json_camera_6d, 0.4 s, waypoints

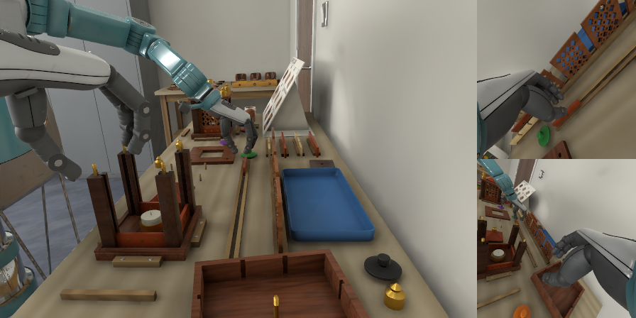R -139 -6 317, 10 75 65, 77 -48 43, 47, tips 15 16 124, 24 78 126, 6 78 126. L 6 -28 846, 15 91 40, -98 8 19, 16, tips 15 -31 124, 24 -62 126, 7 -62 125. Base. Camera 1153, -5 -94 -34
{"right": {"position": [-0.139, -0.006, 0.317], "rotation": [-0.630, -0.459, 0.626, 0.769, -0.476, 0.426], "gripper": 0.047, "thumb": [0.015, 0.016, 0.124], "index": [0.024, 0.078, 0.126], "middle": [0.006, 0.078, 0.126]}, "left": {"position": [0.006, -0.028, 0.846], "rotation": [-0.142, 0.417, -0.898, -0.978, 0.080, 0.192], "gripper": 0.016, "thumb": [0.015, -0.031, 0.124], "index": [0.024, -0.062, 0.126], "middle": [0.007, -0.062, 0.125]}, "base": [0.000, 0.000, 0.000]}

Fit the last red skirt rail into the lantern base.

{"right": {"position": [-0.139, -0.007, 0.317], "rotation": [-0.631, -0.459, 0.626, 0.769, -0.476, 0.426], "gripper": 0.047, "thumb": [0.015, 0.016, 0.124], "index": [0.024, 0.079, 0.126], "middle": [0.006, 0.078, 0.126]}, "left": {"position": [0.016, -0.025, 0.865], "rotation": [-0.076, 0.424, -0.903, -0.985, 0.107, 0.134], "gripper": 0.016, "thumb": [0.015, -0.031, 0.124], "index": [0.024, -0.062, 0.126], "middle": [0.007, -0.062, 0.125]}, "base": [0.000, 0.000, 0.000]}
